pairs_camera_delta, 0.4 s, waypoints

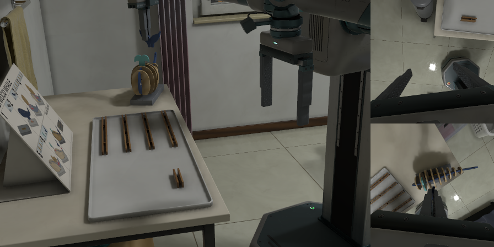R -152 -337 1868, 5 93 36, 57 -33 75, 5. L 217 -31 1057, 5 93 37, -39 -32 86, 128. Base. Camera 1353, -5 -93 -36

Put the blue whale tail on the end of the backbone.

R: position x=-4 y=-60 z=+131 rotation rx=-0.7 ry=-17.6 rz=-6.8 grip=-5 | L: position x=+0 y=+0 z=+0 rotation rx=+0.0 ry=+0.0 rz=-0.1 | base forward=+0 left=+0 turn_left=+0.0
